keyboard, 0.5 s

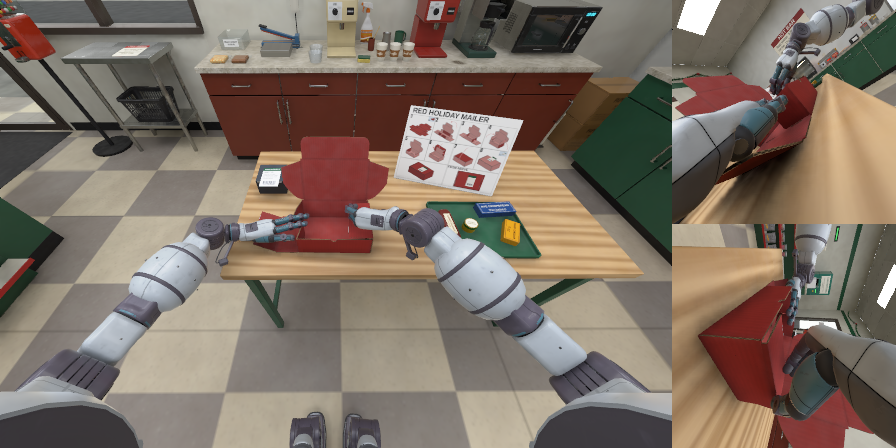R 100 617 544, -4 55 83, -100 -7 0, 45, tips 21 24 153, 22 88 153, 6 91 155. L -195 735 509, 52 82 25, -80 57 -21, 35, tips 73 -128 91, 35 -178 119, 6 -190 125. Base. Head 0 52. Camera 717, 0 78 62, 100 0 0

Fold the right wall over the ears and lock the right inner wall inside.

R> a3 r39 s1 i2 q1 j4 z4 index 5 2 0 middle 0 1 -1 L> r2 w1 k1 q1 l1 x4 index 2 0 0
